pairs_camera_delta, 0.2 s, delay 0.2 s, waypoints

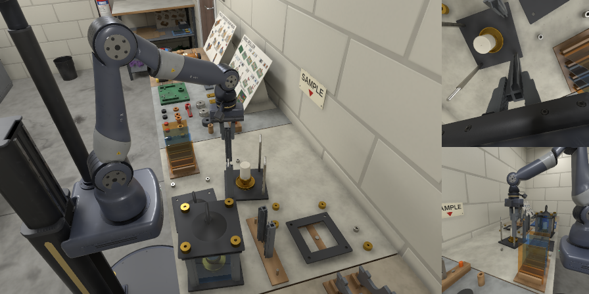R 25 -40 1010, 5 78 63, -100 5 2, 23. Base. Camera 1652, -5 -78 -63

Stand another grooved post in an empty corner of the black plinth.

position x=+3 y=+45 z=+36 grip=-23 | base forward=+0 left=-1 turn_left=+0.0
